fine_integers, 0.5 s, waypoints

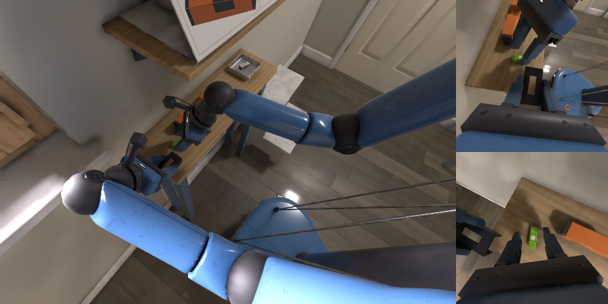R 561 85 838, 36 34 -87, 68 -73 0, 45. L 513 171 869, 7 -69 -72, -99 -11 0, 36. Base. Camera 275 276 1394, 24 -42 -88, -76 -64 10
56069,8505,83805,-26608,-10520,-7132,4474,51279,17133,86855,18759,-16876,7569,3629,0,0,0

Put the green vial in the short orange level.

56069,8505,82405,-26599,-10516,-7157,4474,51335,17173,86838,18788,-16869,7570,2600,-13,38,3
